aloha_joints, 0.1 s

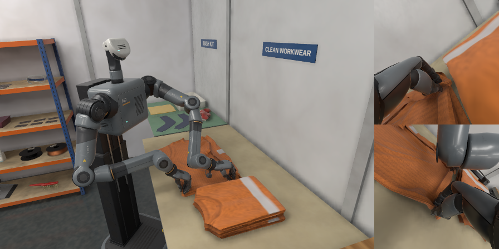R joints -4 28 -42 118 14 -61 7, 417 -66 29, -3 -3 -100, 76 65 -4, 0, tips 17 38 125, 24 53 125, 6 51 127, -13 47 121. L joints 68 22 -114 74 25 -85 141, 632 106 34, 33 27 -91, -71 -57 -42, 1, tips 16 -35 125, 24 -53 126, 6 -54 126, -13 -48 121. Torso joints 742. Base. Camera 875 -933 791, -40 84 -38, 91 40 -6
[1.194, 0.379, -1.995, 1.295, 0.439, -1.485, 2.458, 0.02, 0.016, -0.035, 0.125, 0.024, -0.053, 0.126, 0.006, -0.054, 0.126, -0.013, -0.048, 0.121, -0.069, 0.497, -0.736, 2.065, 0.237, -1.065, 0.130, 0.00, 0.017, 0.038, 0.125, 0.024, 0.053, 0.125, 0.006, 0.051, 0.127, -0.013, 0.047, 0.121, 0.742, 0.000, 0.000, 0.000]

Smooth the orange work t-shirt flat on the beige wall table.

[1.185, 0.371, -1.998, 1.286, 0.435, -1.483, 2.462, 0.00, 0.018, -0.058, 0.117, 0.023, -0.043, 0.121, 0.006, -0.045, 0.122, -0.013, -0.048, 0.121, -0.069, 0.497, -0.736, 2.065, 0.238, -1.065, 0.130, 0.00, 0.019, 0.059, 0.117, 0.023, 0.042, 0.121, 0.006, 0.043, 0.122, -0.013, 0.048, 0.121, 0.742, 0.000, 0.000, 0.000]
